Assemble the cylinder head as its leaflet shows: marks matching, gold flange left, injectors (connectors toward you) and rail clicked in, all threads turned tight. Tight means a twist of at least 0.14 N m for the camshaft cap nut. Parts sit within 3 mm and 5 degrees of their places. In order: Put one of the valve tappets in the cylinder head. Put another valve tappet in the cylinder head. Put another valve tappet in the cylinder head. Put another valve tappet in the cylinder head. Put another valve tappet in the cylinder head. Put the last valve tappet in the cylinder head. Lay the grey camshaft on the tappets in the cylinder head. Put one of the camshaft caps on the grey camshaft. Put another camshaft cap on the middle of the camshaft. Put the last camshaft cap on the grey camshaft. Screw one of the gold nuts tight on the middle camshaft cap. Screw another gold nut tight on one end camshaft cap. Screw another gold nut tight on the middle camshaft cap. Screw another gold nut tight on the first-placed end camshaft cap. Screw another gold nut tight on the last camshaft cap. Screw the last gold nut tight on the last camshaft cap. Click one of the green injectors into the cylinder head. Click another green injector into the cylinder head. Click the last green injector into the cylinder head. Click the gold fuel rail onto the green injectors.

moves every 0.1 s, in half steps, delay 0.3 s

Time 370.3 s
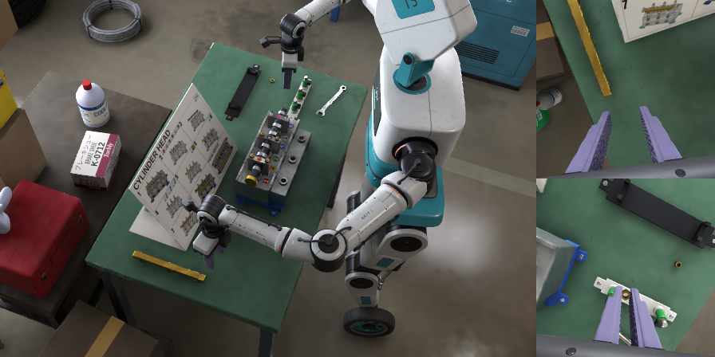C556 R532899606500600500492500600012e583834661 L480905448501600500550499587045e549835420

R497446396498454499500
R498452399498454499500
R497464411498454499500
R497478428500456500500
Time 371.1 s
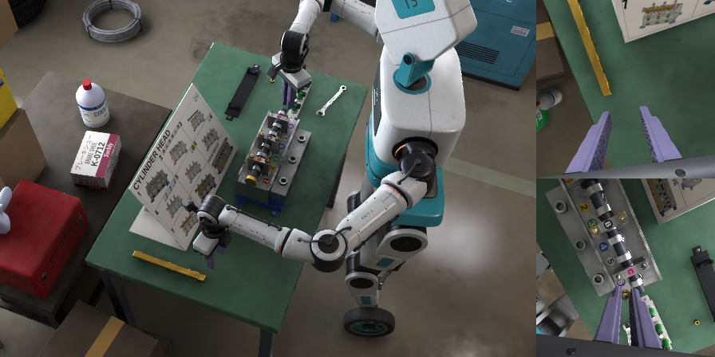C556 R531881568501600501434500576012e554828637 L480905447501600500550499587045e549835419

R500516500
hold
hold
hold
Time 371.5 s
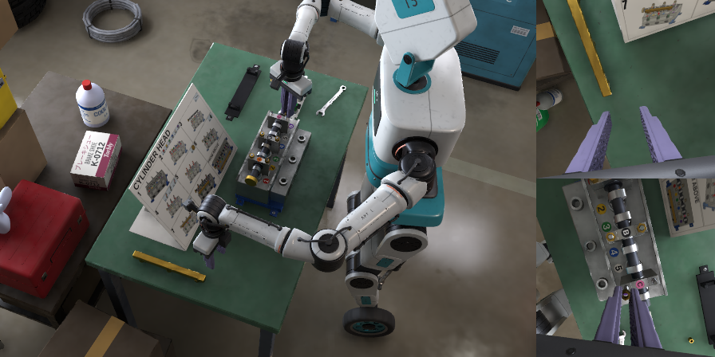C556 R531886566500600500428500569012e554831636 L480905448501600500550499587045e549835419

R500502500
R498506499
R500514500
R500518500
R500516500
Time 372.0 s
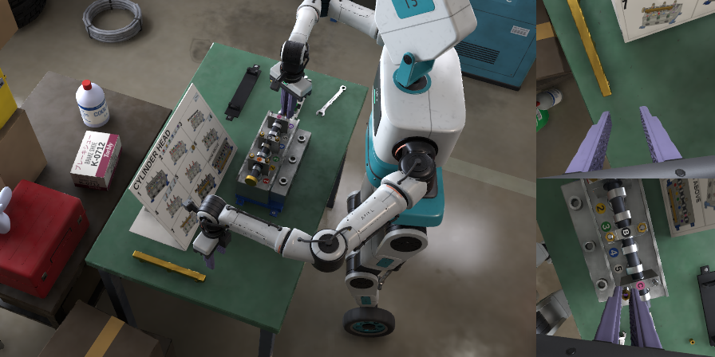C556 R531886566500600500428500569012e554831636 L480905448501600500550499587045e549835419

R500512500
hold
R500504500
hold
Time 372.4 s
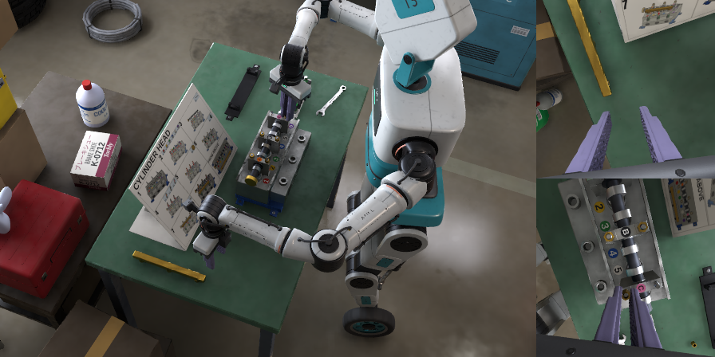C556 R531890566500600500428500569012e554833636 L480905448501600500550499587045e549835419

hold
R500504500501548498500
R500504500501596498500
R500504500500614500500e501496503
R500504500500616500500
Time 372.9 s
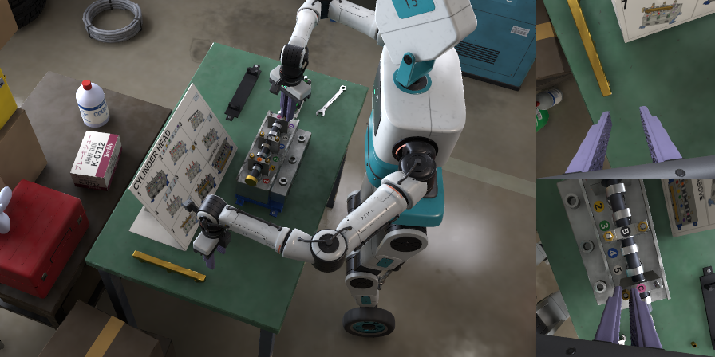C556 R531890566500600500438500579012e554833636 L480905448500600500550499587045e549835419

R500504500500616500500
R500504500500616500500
R500504500500616500500
R500504500500618500500
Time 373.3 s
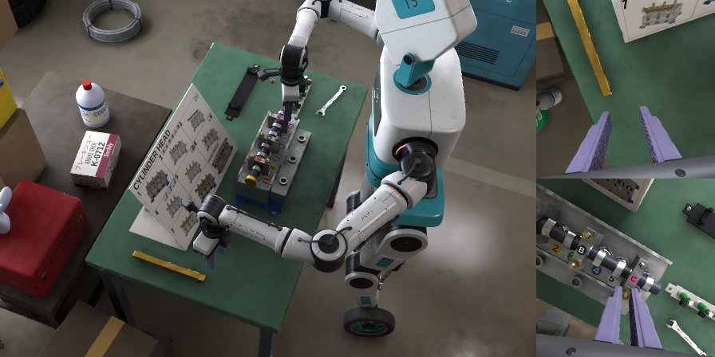C556 R531890566500600500519500598012e554833636 L480905448501600501550499587045e549835419

R500504500500618500500
R499504502500616500500
R499504502500616500500
R499504502500616500500
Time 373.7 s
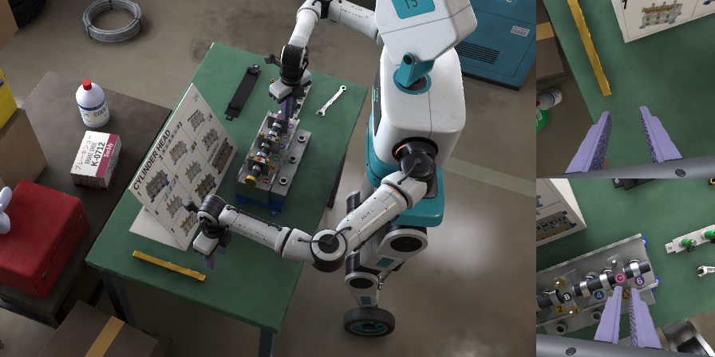C556 R531890566500600500592500539012e554833636 L480905448500600500550499587045e549835419

R499502502500616500500
R499500502500616500500e500496500
R499500502500616500500
R499500502500616500500
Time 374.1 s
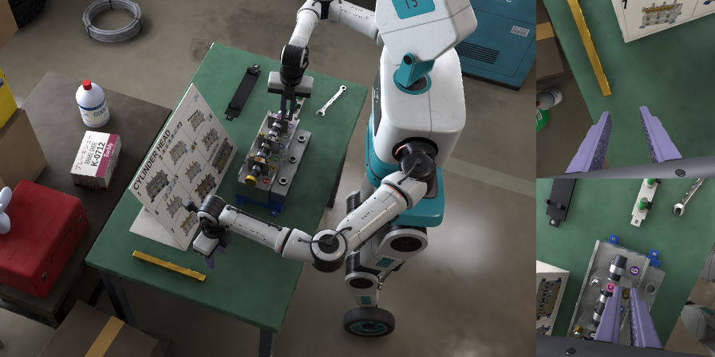C556 R530890566500600500594500465012e554834636 L480905447500600501550499587045e549835419

R499500502500616500500
R499500502500616500500
R500500500500616500500
R500500500500614500500
